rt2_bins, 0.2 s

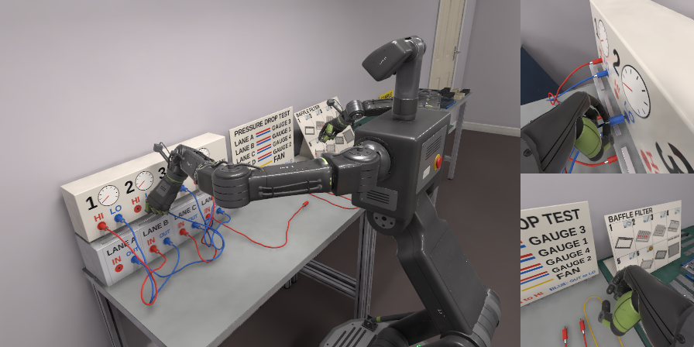R 491 -303 189, 35 46 -81, 71 -69 -9, 4, tips 17 33 107, 18 61 108, 6 43 74, -10 40 66, -22 39 59. L 611 465 170, 47 -22 -86, 2 -97 25, 0, tips 17 -39 105, 20 -55 108, 7 -45 62, -10 -43 56, -22 -42 51. Base. Camera -333 972 738, 62 -66 -42, -74 -66 -6

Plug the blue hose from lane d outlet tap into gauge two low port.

0 128 128 128 128 128 128 243 128 128 128 128 128 128 128 128 128 128 128 128 128 128 128 132 127 130 128 128 128 255 128 128 128 128 128 128 128 128 128 128 128 128 128 128 128 128 128 128
